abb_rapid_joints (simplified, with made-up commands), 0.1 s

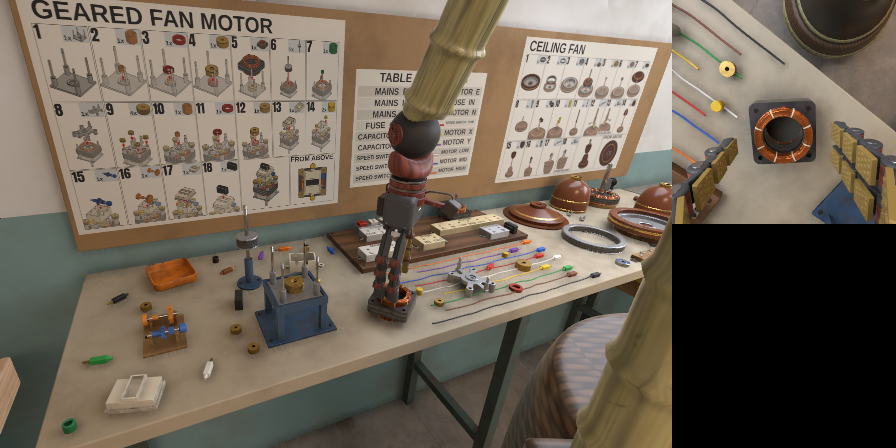R joints -31 11 44 99 1 25 -34, 437 244 77, 0 1 -100, -90 43 0, 98. Torso joints 267. Camera -174 368 459, 91 -1 -41, 1 -100 4
MoveAbsJ [-30.6,11.5,43.9,98.9,0.9,25.3,-34.5], v10, fine, tool0;
g_MoveTo 98.1;
Set_torso [267.3];

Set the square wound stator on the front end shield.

MoveAbsJ [-30.6,13.8,45.0,97.7,1.0,23.2,-35.1], v150, fine, tool0;
